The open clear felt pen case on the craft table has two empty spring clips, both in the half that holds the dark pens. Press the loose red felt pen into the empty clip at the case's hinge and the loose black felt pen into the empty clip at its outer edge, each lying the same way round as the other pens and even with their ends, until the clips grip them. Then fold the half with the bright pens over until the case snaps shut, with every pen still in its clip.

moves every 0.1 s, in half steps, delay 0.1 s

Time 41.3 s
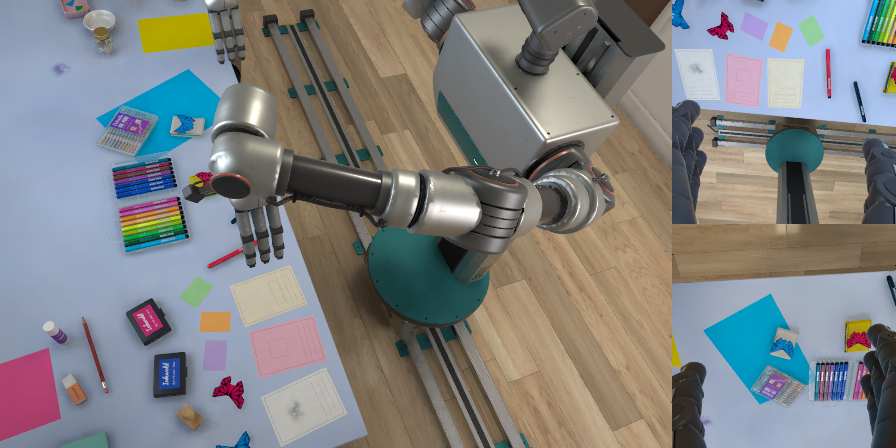C559 R456706490500600500538500407126t500425645i523574647m500574647r477574647e509662552 L484689360500600500462500593126t500576645i523426647m500426647r477426647e564646344

hold
Ri500503499r500503499
Ri500511495r500511495
Ri500517491r500517491
Ri500521487r500521487
Ri500516489r500516489
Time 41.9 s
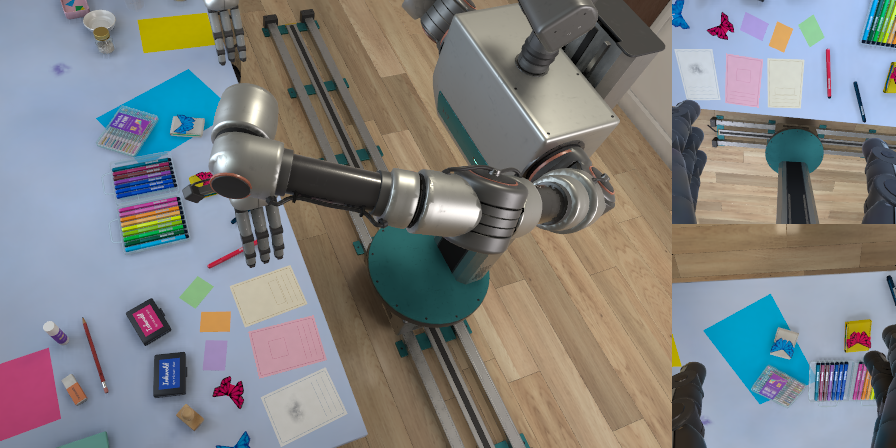C559 R456706490500600500538500407126t500425645i523586641m500574647r477586641e509662552 L484689360500600500462500593126t500576645i523426647m500426647r477426647e564646344

Ri500511492r500511492
Ri500507495r500507495
Ri500505496r500505496
hold
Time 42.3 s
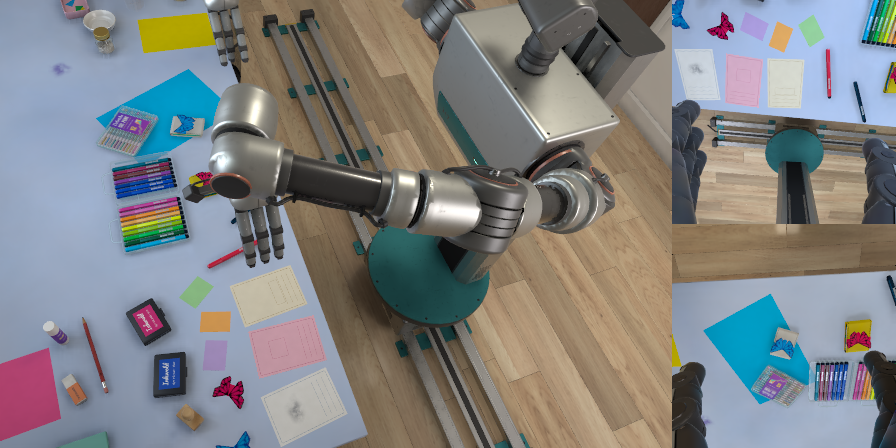C559 R456706490500600500538500407126t500424645i523602630m500574647r477602630e509662552 L484689360500600500462500593126t500576645i523426647m500426647r477426647e564646344

B500499503
Ri500502498r500502498 B500498510
B500496519
B500494528
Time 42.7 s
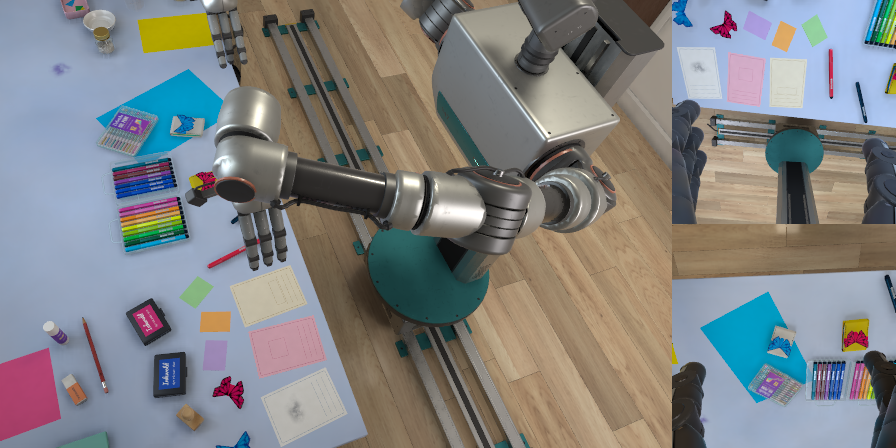C559 R455706487500600500540500408126t500424645i523600631m500574647r477600631e508662551 L486689358500600500460500592126t500576645i523426647m500426647r477426647e566646343

B499492538
B499490546
B499489553
B498487560
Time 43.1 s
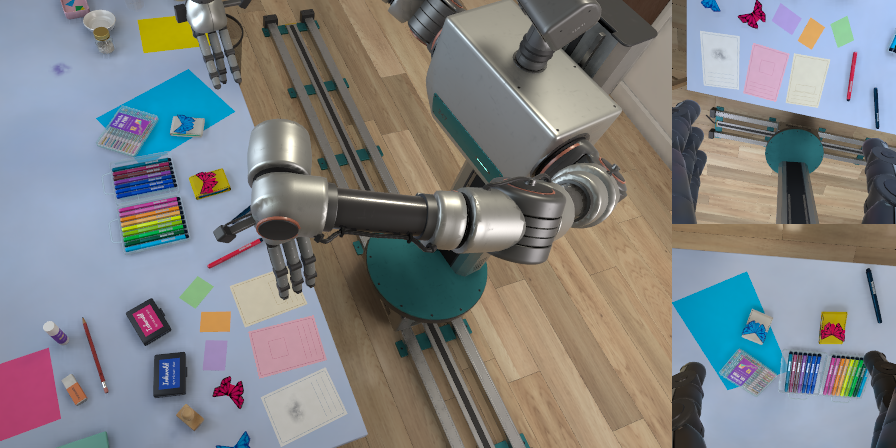C559 R451706469500600500551500414126t500424645i523601631m500574647r477601631e496662541 L498689345500600500449500586126t500576645i523426647m500426647r477426647e577646341

B497485566
B496484571
B495484574
B494484577
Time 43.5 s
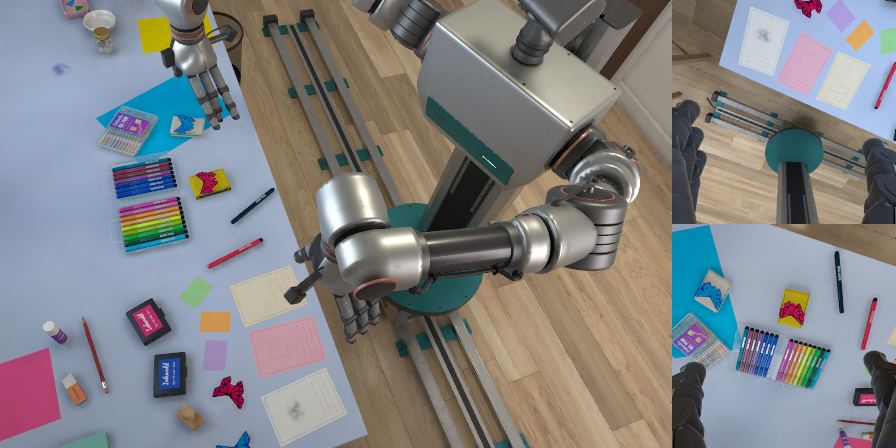C559 R450706439500600500568500426126t500424645i523601631m500574647r477601631e480662519 L521689327500600500432500574126t500576645i523426647m500426647r477426647e599646340

B493484579
B492484579
B491484577
B490486575
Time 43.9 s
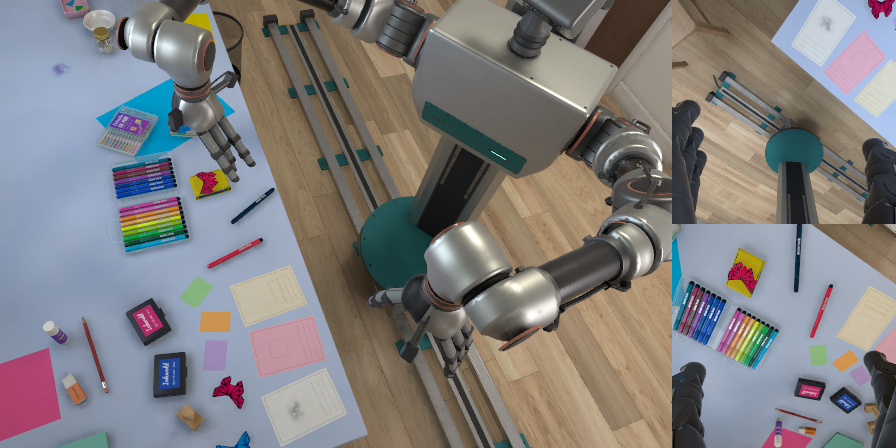C559 R458706406500600500584500445126t500424645i523601631m500574647r477601631e467662491 L555689314500600500416500555126t500576645i523426647m500426647r477426647e627646345

B490487572
B491489567
B491491562
B491492556
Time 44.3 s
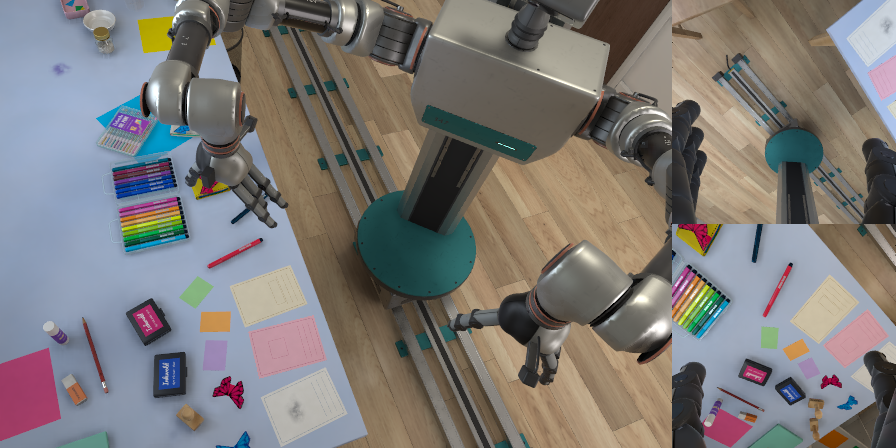C559 R473706379500600500593500464126t500424645i523601631m500574647r477601631e464662463 L587689311500600500407500535126t500576645i523426647m500426647r477426647e652646357

B492493549
B493495540
B495496531
B497497523
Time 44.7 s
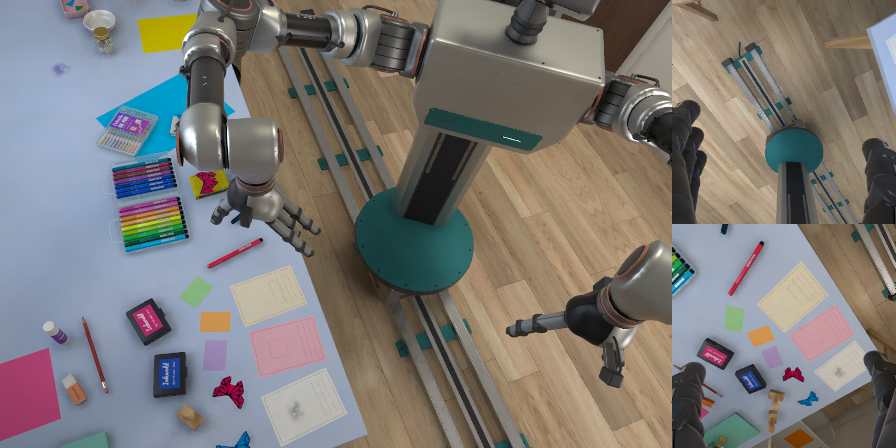C559 R487706364500600500598500478126t500424645i523601631m500574647r477601631e466662444 L610689313500600500402500522126t500576645i523426647m500426647r477426647e668646368

B498499514
hold
hold
hold
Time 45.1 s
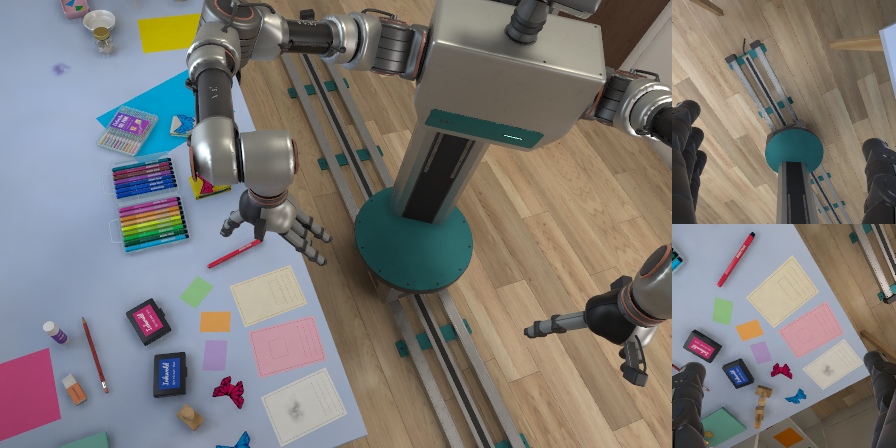C559 R491706360500600500598500482126t500424645i523601630m500574647r477601630e468662438 L616689314500600500402500518126t500576645i523426647m500426647r477426647e673646372

hold
hold
hold
R497514512500508500500t500504500i500501499m500496500r500501499
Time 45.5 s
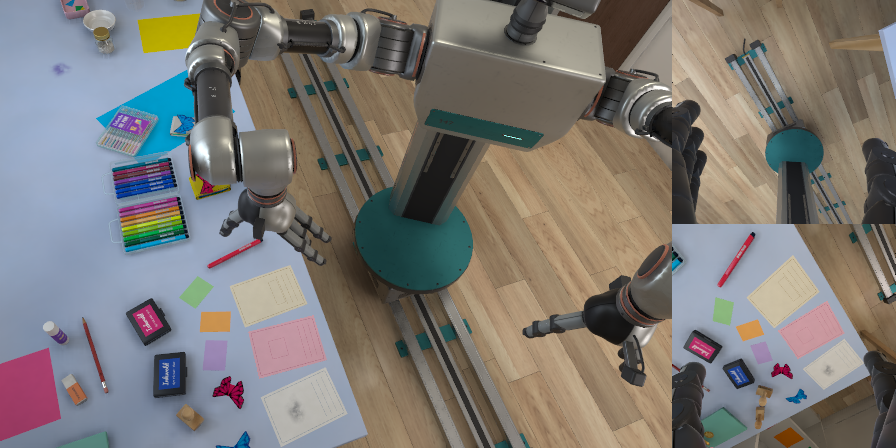C559 R491706360500600500598500481126t500424645i523601630m500574647r477601630e467662439 L615689313500600500402500518126t500576645i523426647m500426647r477426647e672646372

R492532523500518500500t500509500m500491500
R485550536499528497500t500512500m500489500
R480566547499536497500t500510499i500502498m500489499r500502498
R479572553499540497500t500508499m500489499
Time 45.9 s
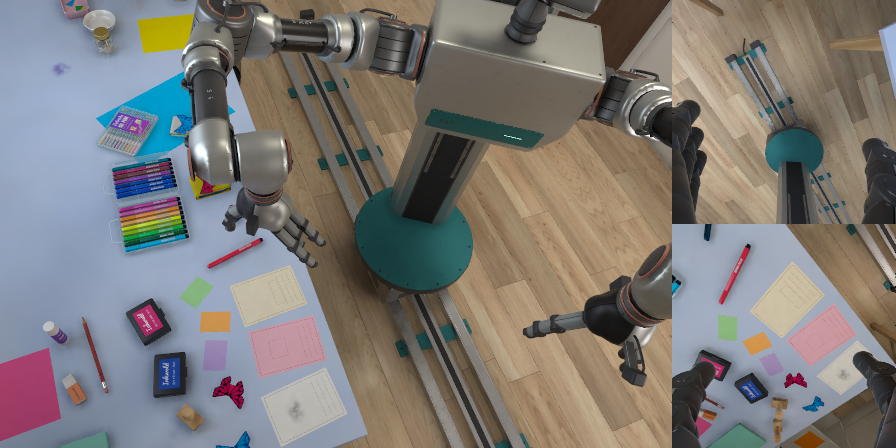C559 R489715366501600500594499465111t500434645i523601631m500563647r477601631e464666444 L615689313500600500402500518126t500576645i523426647m500426647r477426647e672646372

R480570554499540497500t500507500m500489500
R480570554499538497500t500506500m500488500
R480572552499538497500t500507500m500487498
R483570547498534499500t500507500m500488494
